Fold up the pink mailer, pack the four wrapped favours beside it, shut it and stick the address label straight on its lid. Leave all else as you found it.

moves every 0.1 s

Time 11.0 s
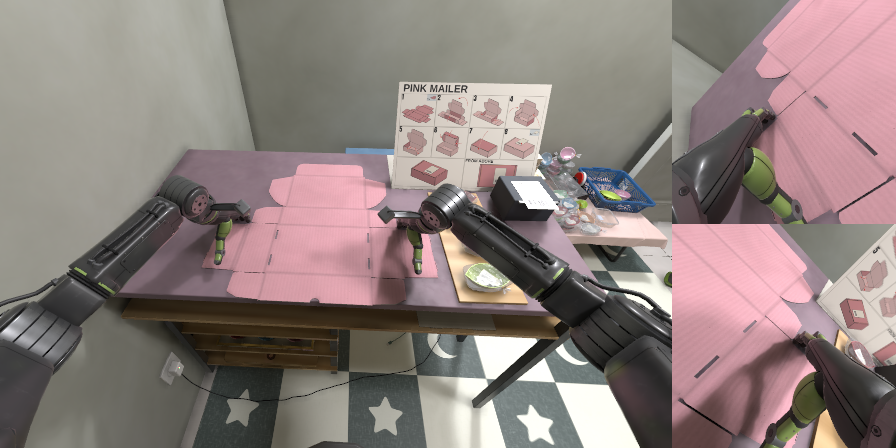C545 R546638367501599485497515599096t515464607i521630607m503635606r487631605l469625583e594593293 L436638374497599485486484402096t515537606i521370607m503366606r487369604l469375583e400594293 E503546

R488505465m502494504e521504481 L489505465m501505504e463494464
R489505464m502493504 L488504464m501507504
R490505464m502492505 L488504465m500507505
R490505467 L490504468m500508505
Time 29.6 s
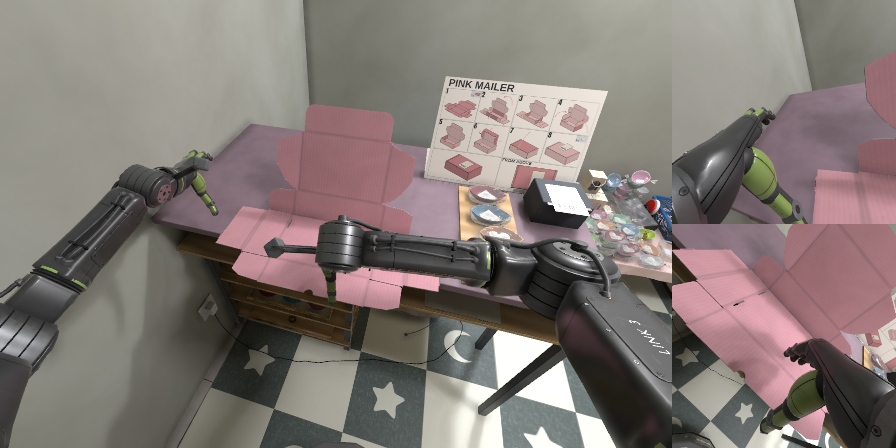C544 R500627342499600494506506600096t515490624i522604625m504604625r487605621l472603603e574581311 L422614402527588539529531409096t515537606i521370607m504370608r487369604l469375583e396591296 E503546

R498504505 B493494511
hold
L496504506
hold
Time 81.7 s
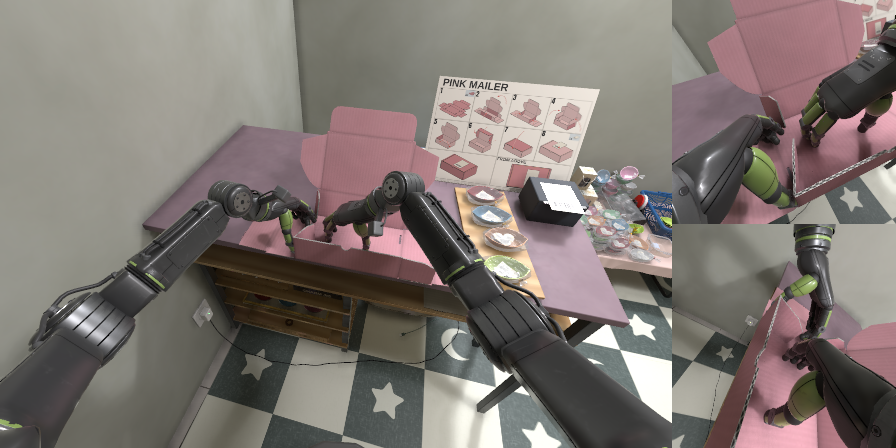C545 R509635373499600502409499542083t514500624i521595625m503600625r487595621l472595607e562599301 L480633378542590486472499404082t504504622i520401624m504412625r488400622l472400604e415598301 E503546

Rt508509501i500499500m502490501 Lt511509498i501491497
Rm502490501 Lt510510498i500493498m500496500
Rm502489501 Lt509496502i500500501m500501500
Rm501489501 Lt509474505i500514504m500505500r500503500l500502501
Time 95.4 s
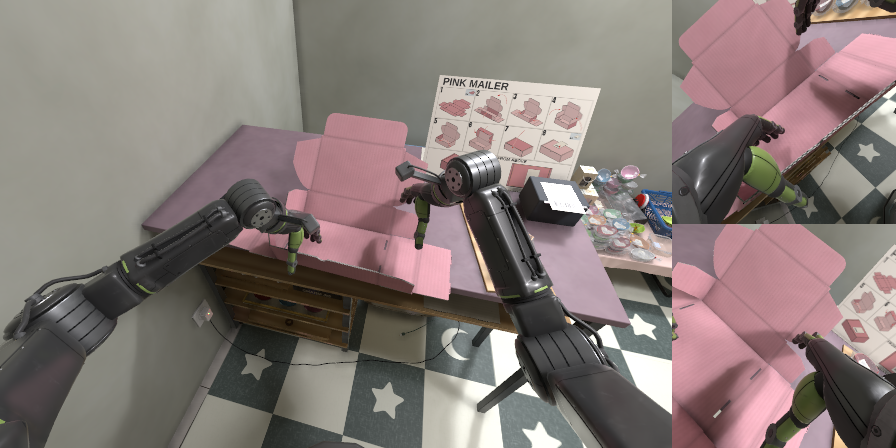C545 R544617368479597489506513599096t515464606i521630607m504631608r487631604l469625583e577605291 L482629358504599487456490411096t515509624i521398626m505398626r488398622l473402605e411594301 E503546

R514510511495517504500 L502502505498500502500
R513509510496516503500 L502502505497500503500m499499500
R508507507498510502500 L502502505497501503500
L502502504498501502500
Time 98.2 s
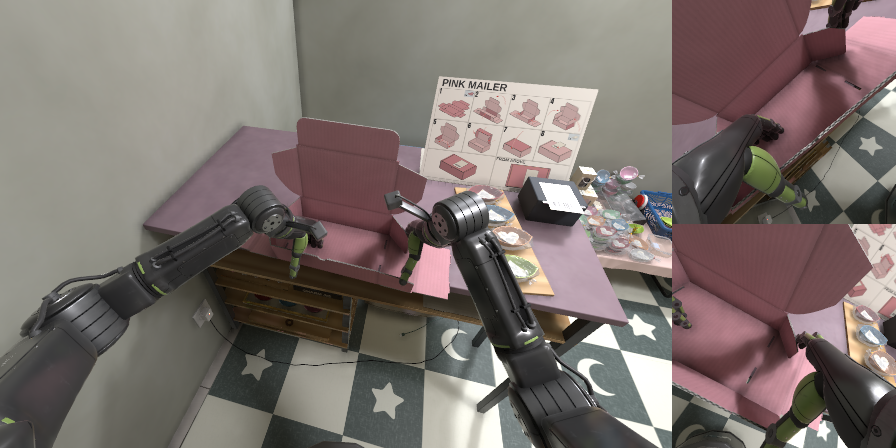C544 R539626352472595487528521594096t515464606i521629607m504631608r487631604l469625583e575617280 L483634360499599487456488411096t515509624i521397625m504400626r488396621l473401605e414595303 E503546

R493513501513501495500
R496511511511501495500 Lm501485500
R500508520507501495500
R504506527503501498500 Lm501485500
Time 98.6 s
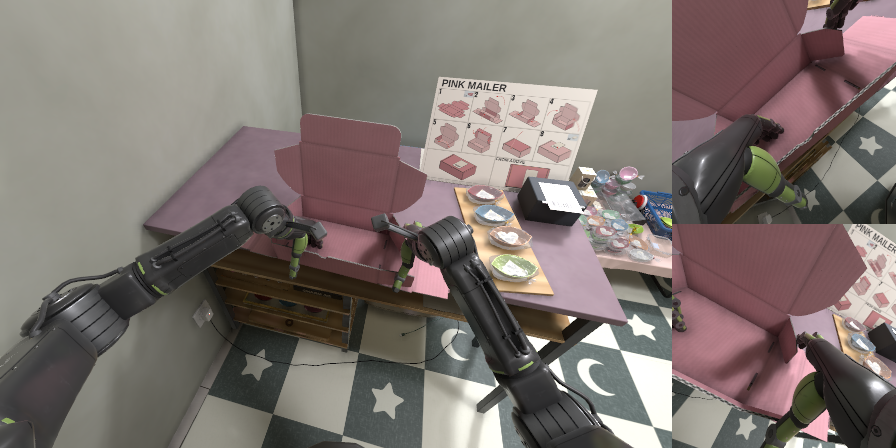C544 R537629354479598504530502595096t515463606i521628608m504631608r487631604l469625583e575620276 L482634360499599487457488411096t515509624i521397625m504399625r488396621l473401605e414595304 E503546

R505504528501501501500i501500500
R503503520
R501503509 Lm501484499
Ri501501499
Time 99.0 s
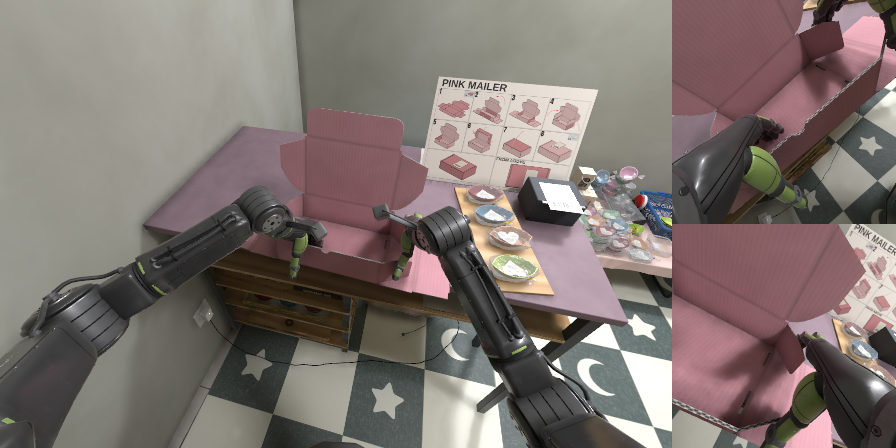C544 R539630361479598506532501595096t515463606i521629608m504631608r487631604l469625583e575618279 L483634360499599487456488411096t515509624i521397625m504399626r488396621l473401605e414595303 E503546

Lm501483499
hold
R500503504500499500500 Lm501483499
hold
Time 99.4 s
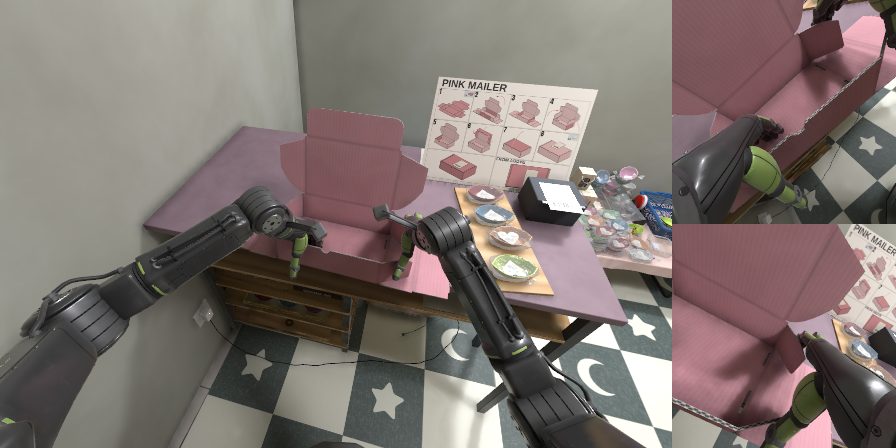C544 R539630361479598507532500595096t515463606i521630607m504631608r487631604l469625583e575618279 L483634360499599487457488411096t515509624i521397625m504399625r488396621l473401605e414595303 E503546

R502504503500500501500m500488510r500488510l503491510
R504505501 Lm501482498
R505506500501500503500m500487509r500488509l502492509
R504507501501500505500i499500501m500487508r500488508l501490508
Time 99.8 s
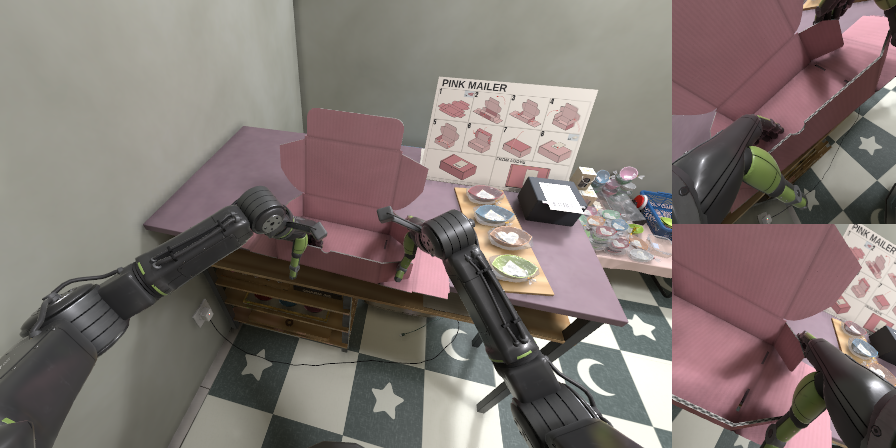C544 R540630360477597508531500595096t515463606i522630606m504619618r487619614l472617593e576619277 L483634360499599486457487411096t515509624i521397625m504398624r488396621l473401605e414595303 E503546

R503508502501500506500m500488507r500488507l500489509
R503508504502500507500m500488505r500488505l500489508
R502508505502500507500t500505504i500496502m500500499r500505497l499505496
R502506506502500506500
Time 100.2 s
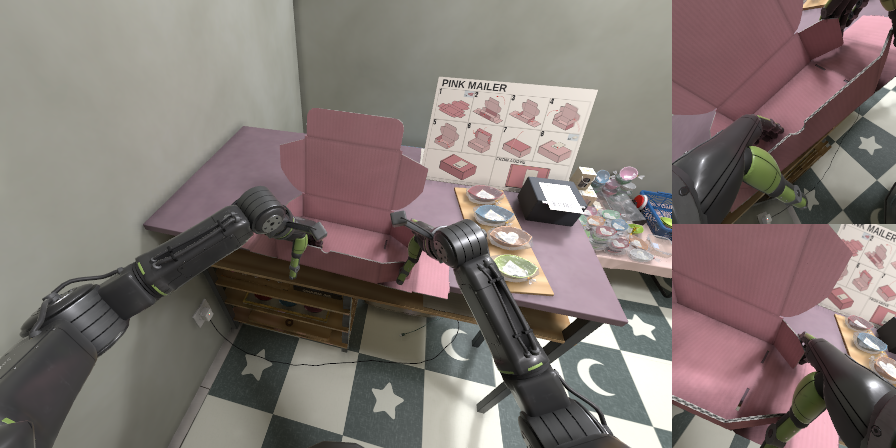C544 R541632360467594511531500595096t515464607i521630607m504606624r487608620l472605602e577621273 L482634360499599486457487411096t515509624i521397625m504398624r488396621l473401605e414595303 E503546

R501505507501500506500t500507505i500495503m500502499r500506498l500505496
R499504508501500505500t500505504i500497503
R497503509501500504500 Lm501483500
R495503509501500503500
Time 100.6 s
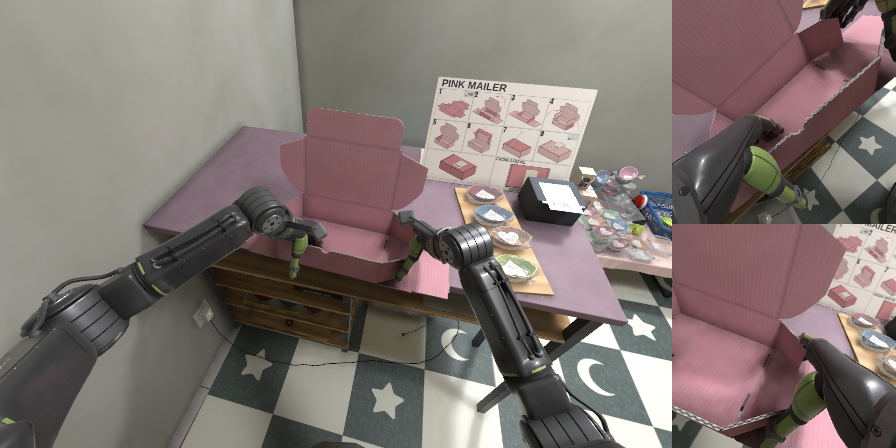C544 R540632362460591513531500595096t515470612i521625611m504608623r487614618l473608600e577621272 L482634360499599486457487411096t515509624i521397625m504398624r488396621l473401605e414595303 E503546

R489503509500500502500i500498501r500499500
R481502510500500501500m500499501l499502498
R473502512e489502502 Lm502483499
R465502514e492498508
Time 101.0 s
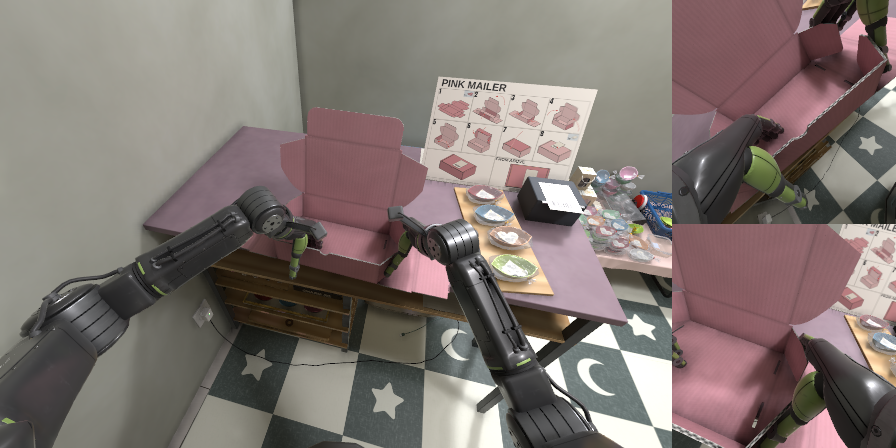C544 R534632365458590514532500595096t514471612i519624611m504607624r487613618l473607600e573621275 L482634360499599486457487411096t515509624i521397625m504399625r488396621l473400605e413595303 E503546

R462502515t501502501i502499501e497494512
R459503514t505503503i506497503e500492513 Lm502484500
R463503511t510505504m501499500e502494509
R471503506t512505504i509493505e502498503 Lt501500500m505490501
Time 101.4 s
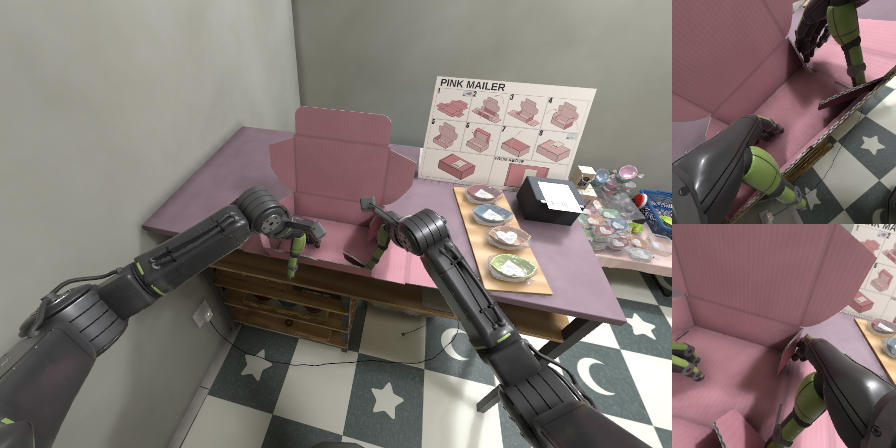C544 R523631370459590514534501594096t510475615i510630606m502607624r487613618l473607601e571616283 L481635360498599487458488410096t514510624i521397625m499389623r488396621l473400605e412595303 E503546

R480503503t505503501i510491507m502499500e503501498 Lm506495502
R485502501t503501501m502499500 Lt501499500m507501503
Rt502501501i510489508m502499500 Lm508506504
Rt502502501m502499500 Lm508510505
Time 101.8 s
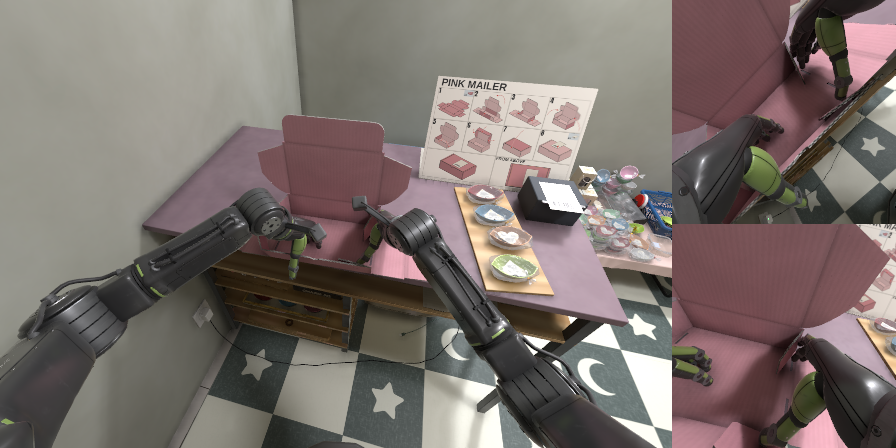C545 R521631370459590514536501593096t514479617i510631605m502605624r487613618l473607601e571615284 L482635360499599488458488410096t515510624i521397625m500381622r488396621l473400605e412596302 E503546

Rt501502501i510488509m502499500 Lm508514505
R489502501t500503501 Lm507517506
R489502501t500503502i510487510m502499501 Lm506520506
R489502501t500503502 Lm505522506
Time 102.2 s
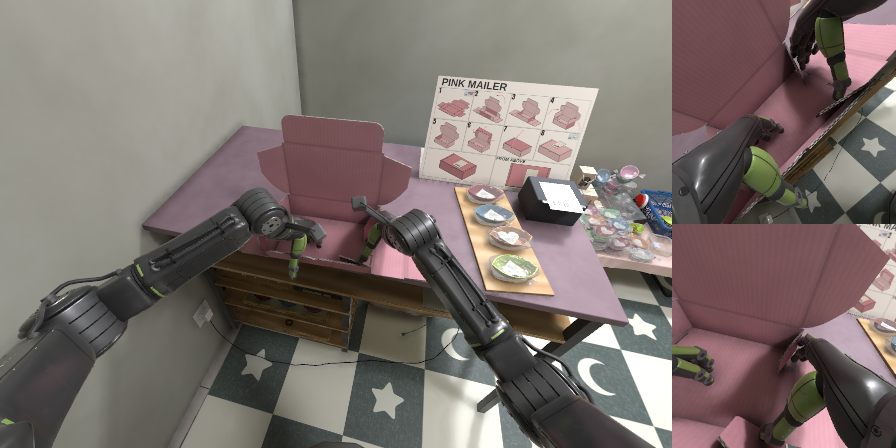C545 R520631370459590515536501593096t515484619i510631605m503604625r487613618l473607600e571615283 L482635360499599488457489410096t515510623i521397625m504382622r488396621l473400605e412596302 E503546

Rt500504502i510486510m501499501 Lm505525506
Rt500504502m501499500 Lt499500500m504528506
R489502501t500504502i510486510m501499500 Lm504529506
Rt501504501i509485509 Lm504529505
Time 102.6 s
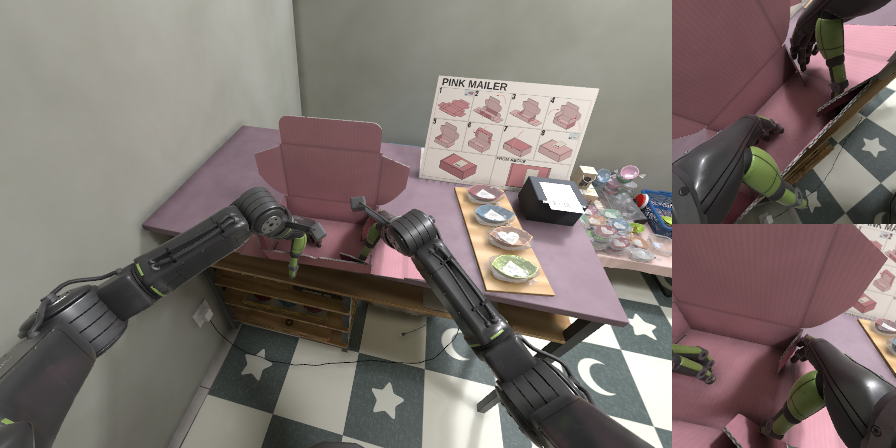C545 R520631370459590515535501594096t515488622i510630606m503602625r487613618l473607600e571615283 L482635360499599488458489410096t515510623i521397625m504388624r488396621l473400605e413595302 E503546

Rt501504501i509485509m501499500 Lm504529504
Rt501504501 Lt500498500m504528503
R492503501t500503501i508486508 Lm503524503
Rt500504501i507486508m501499500 Lm502518503
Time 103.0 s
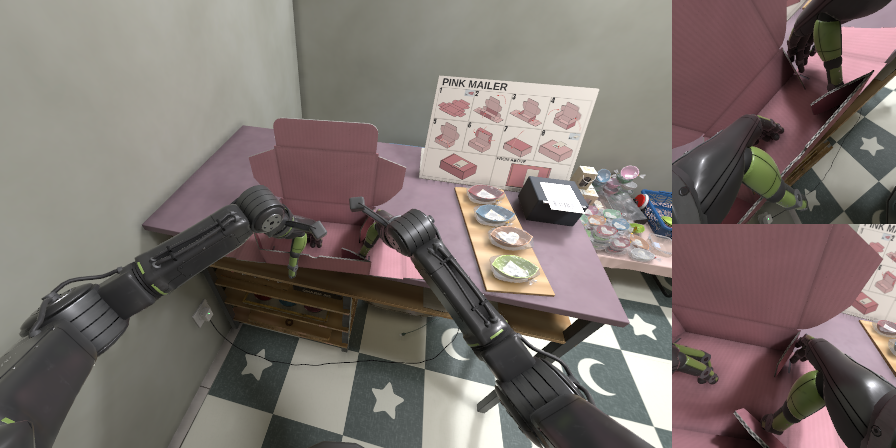C545 R519631370459590515534500594096t516494623i514626609m503601625r487613618l473607600e571615283 L482634360499599486457487411094t515510623i521397625m506405625r488396621l473400604e413595302 E503546

Rt501504501 Lt501496500m501513503
Rt501504501i506486508m501498500 Lt500496501m501509503
R501503498t501504501 Lm501507503
R516504493t501504501i506485508m500499500 Lm501505503
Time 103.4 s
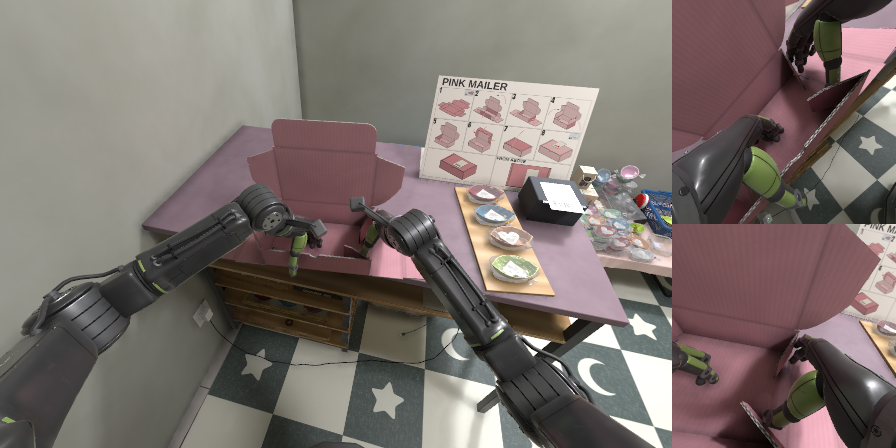C545 R520631369459590515534500594096t516499624i516624611m504599626r487613618l473607600e572615283 L482634360499599485457486411090t515508623i521397625m506408626r488396621l473399604e413595303 E503546

R530504490t500504501m500499500 Lm501501503
R541503489t500509502i502481509m500491500r500494504l499497502 Lm500498503
R543502490499499498500t500527501i500475511m500491500r500489504l500494504 Lt501498500m500496503
R541500491498499496500t500527500i500477509 Lm500494503
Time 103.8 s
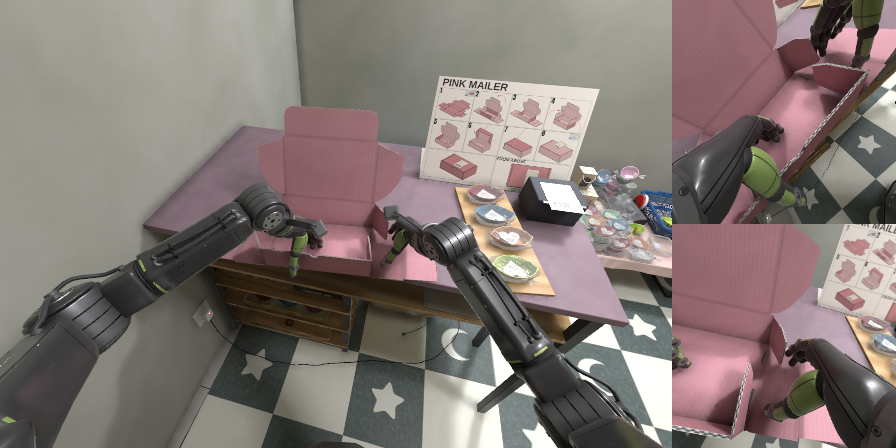C545 R535631363459590514532500595069t516512627i520600624m504592626r487607621l472603603e584616276 L482634360499599485456486411089t515507624i521397625m505407625r488396621l473399604e414595303 E503546

R528500495498500496500t499481498i501501502m500510500 Lm500492503
R511501500 Lm500490503
R502503503t499472497i501511498 Lt501499501m500488503
Lm500486502
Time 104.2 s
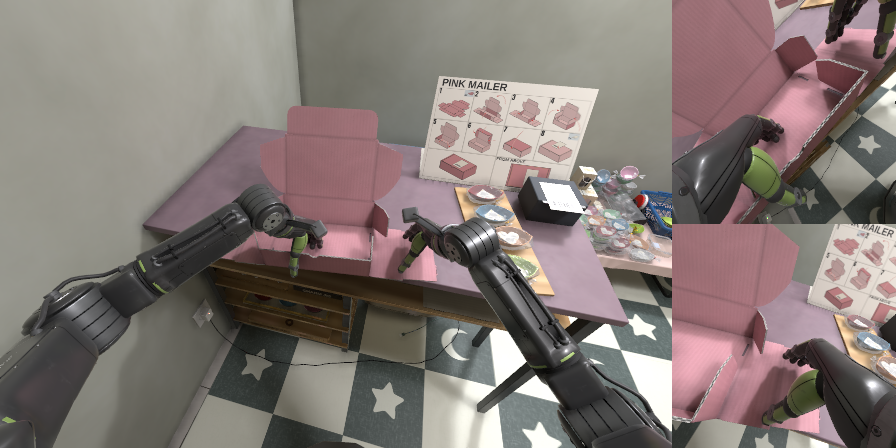C544 R543630361463592512532500595090t515495625i521600626m504601626r487602622l473601604e589615274 L482634360499599485456486411089t515506624i521397625m504407626r488396621l473399604e414595303 E503546

R499503503 L500503503500500500500m500484501
L500503504t501499500m500482501
Lt500501500m500486499
R500501501 Lt499502500m500499499
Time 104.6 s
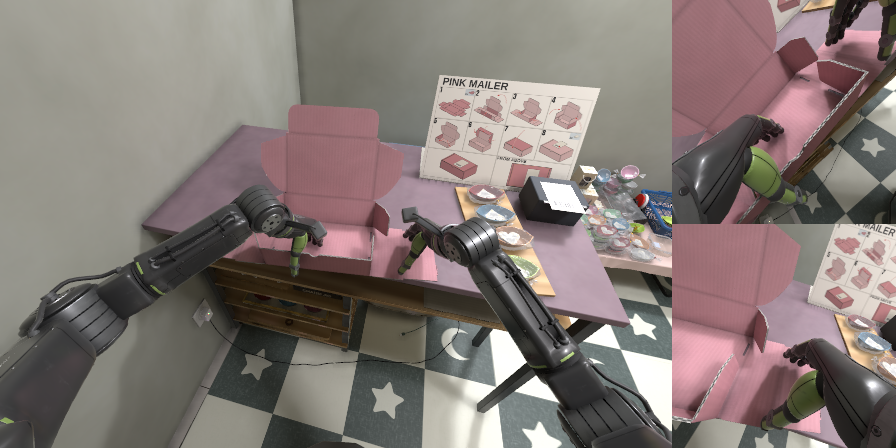C545 R543630361463592512532501595094t515492624i521602626m504601626r487602622l473601604e589615273 L483634360499599488456489411096t516506624i521397625m504393627r488396621l472399604e413595302 E503546

Lt499502499m500500498
R501502501 L499508499496500501500t500499499m500502498
R502502500 L498518495492500502500t500498500m500504499
R502502500500499500500 L497526492489500502500t500498501m500506501
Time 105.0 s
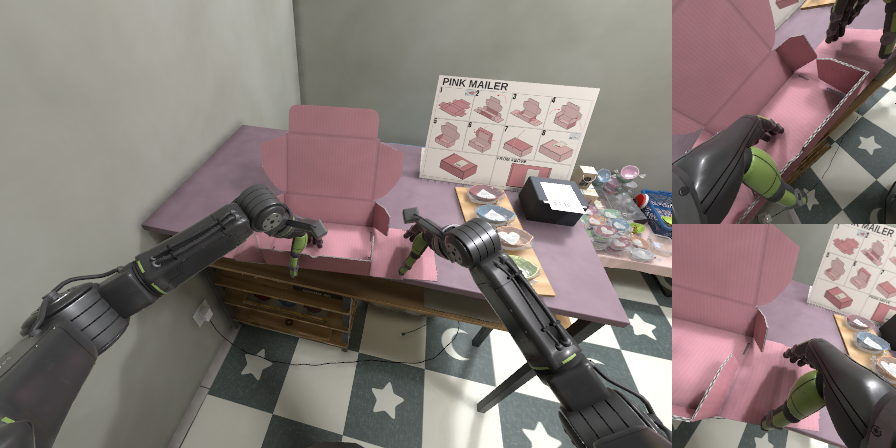C545 R543630360463592512532500595094t515492624i521602626m504601626r487602622l473601604e589615272 L482634359499599485457486411096t516506623i521397625m503390623r488396621l472399604e414595302 E503546

L496527491490500502500m501508502
L496527493491500503500t500499501i500506502m501502501r500502500l499500500
R500503504500500500500 Lt500501500
R500503504 Lt500496502i500511501m501508505r499508501l500504502
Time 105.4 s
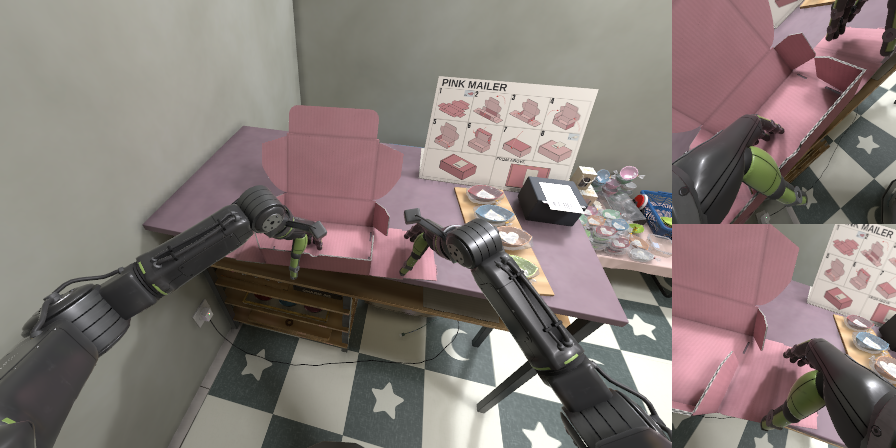C544 R543630361463592512531500595094t515492624i521602626m504601626r487602622l473601604e590615273 L482635359499599485457486411096t516507624i521398625m503387620r488396621l472400605e414596303 E503546

hold
R499503504500498499500
R497503507501491497500 Lt500496501i500509501r500503500
R496503511501485496500 Lt499496501i500508501m501507504
